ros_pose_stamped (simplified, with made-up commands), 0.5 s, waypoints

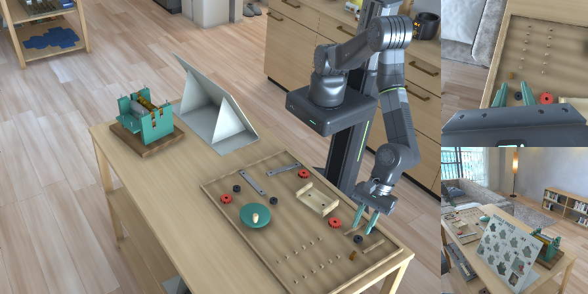R 449 576 112, 41 12 -90, 29 -96 0, 28. Base. Camera 1235 1060 1073, -41 -66 -63, -85 53 0
pose: {position: {x: 0.4490, y: 0.5763, z: 0.1116}, orientation: {x: -0.964, y: -0.144, z: -0.219, w: 0.032}}
gripper: {position: 0.0280}
base: {forward: 0.0000, left: 0.0000, turn_left: 0.000}

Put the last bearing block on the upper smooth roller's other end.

pose: {position: {x: 0.4501, y: 0.5893, z: 0.0841}, orientation: {x: -0.962, y: -0.147, z: -0.225, w: 0.035}}
base: {forward: 0.0000, left: -0.0001, turn_left: 0.000}
